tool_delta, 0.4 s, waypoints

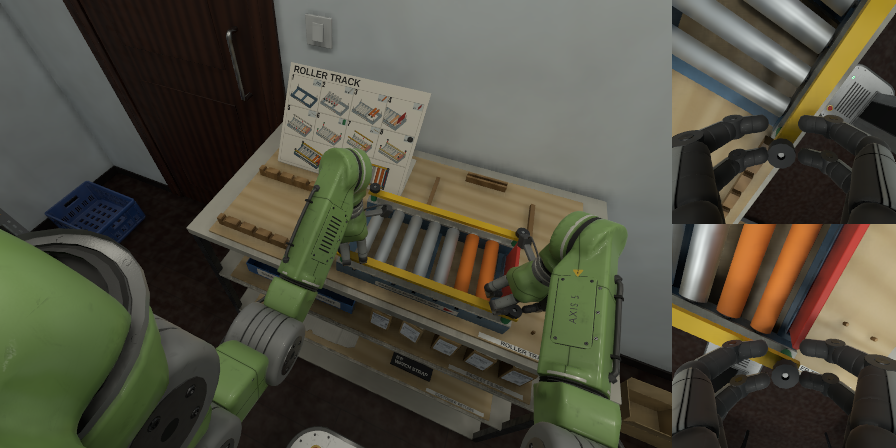R 363 647 294, -1 100 8, 100 0 7, 28, tips 19 -22 131, 18 22 130, -18 23 131, -18 -23 131. L 37 650 431, 9 100 1, 12 0 -99, 27, tips 19 20 131, 18 -22 131, -18 -23 131, -18 22 131. Base. Head 24 52. Camera 1630, 0 79 61, 100 0 0

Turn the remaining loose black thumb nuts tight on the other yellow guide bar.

R497511499494500568491t500504500i500495500m500499500r500505500 L497510500494500568493t500499500i500505500m500501500r500495500 B500500500
